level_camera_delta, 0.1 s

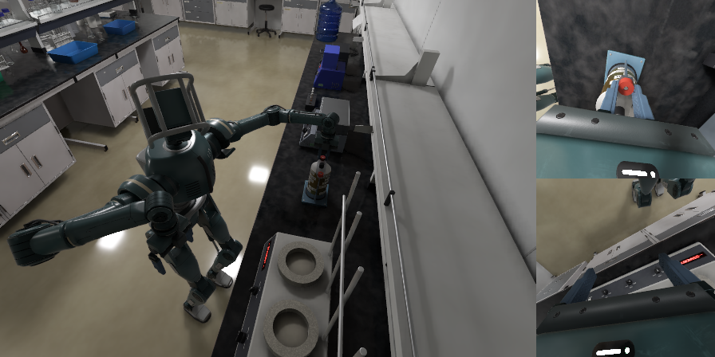R -241 727 439, 0 100 0, 46 0 89, 110. L 307 860 1079, 0 100 0, 97 0 -22, 25. Base. Camera 1070, 3 69 73, 100 -4 0

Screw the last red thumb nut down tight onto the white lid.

R501500501500500500500 L502500501500508499475 B500500500
